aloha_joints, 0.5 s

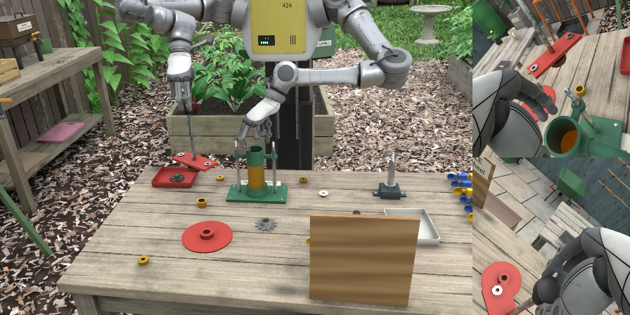R joints 85 60 -76 91 -108 60 -135, 702 -167 359, 1 0 -100, 98 19 0, 31, tips 15 27 134, 26 74 136, 5 73 135, -11 46 60. L joints 55 40 -68 115 42 -63 48, 597 6 196, -5 -3 -100, -76 65 2, 61, tips 12 -11 134, 26 -89 135, 7 -89 135, -11 -46 62. Torso joints 841. Base. Camera 1781 307 754, -86 -27 -44, -26 96 -7
[0.968, 0.698, -1.195, 2.001, 0.729, -1.093, 0.837, 0.59, 0.012, -0.011, 0.134, 0.026, -0.089, 0.135, 0.007, -0.089, 0.135, -0.011, -0.046, 0.062, 1.483, 1.047, -1.319, 1.592, -1.883, 1.043, -2.354, 0.30, 0.015, 0.027, 0.134, 0.026, 0.074, 0.136, 0.005, 0.073, 0.135, -0.011, 0.046, 0.060, 0.841, 0.000, 0.000, 0.000]

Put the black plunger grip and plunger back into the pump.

[0.901, 0.916, -1.133, 2.241, 0.677, -1.187, 0.961, 0.43, 0.014, -0.021, 0.134, 0.026, -0.080, 0.135, 0.007, -0.080, 0.136, -0.011, -0.043, 0.072, 1.586, 0.978, -1.250, 1.687, -1.727, 1.097, -2.519, 0.16, 0.017, 0.069, 0.116, 0.023, 0.049, 0.127, 0.006, 0.053, 0.126, -0.011, 0.046, 0.060, 0.841, 0.000, 0.000, 0.000]
